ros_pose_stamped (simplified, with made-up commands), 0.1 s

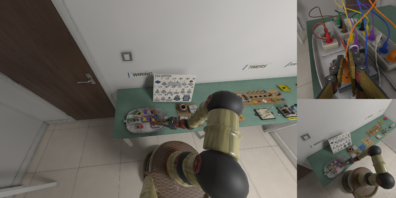R 365 102 80, 25 85 -47, 96 -28 0, 11. Base. Camera 46 188 938, 56 -2 -83, -3 -100 0
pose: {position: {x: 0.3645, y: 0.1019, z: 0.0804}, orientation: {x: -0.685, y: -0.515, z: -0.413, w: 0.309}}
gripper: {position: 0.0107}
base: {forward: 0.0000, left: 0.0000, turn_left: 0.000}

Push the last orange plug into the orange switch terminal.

pose: {position: {x: 0.3654, y: 0.1038, z: 0.0761}, orientation: {x: -0.685, y: -0.515, z: -0.414, w: 0.307}}
gripper: {position: 0.0088}
base: {forward: 0.0000, left: 0.0001, turn_left: 0.000}
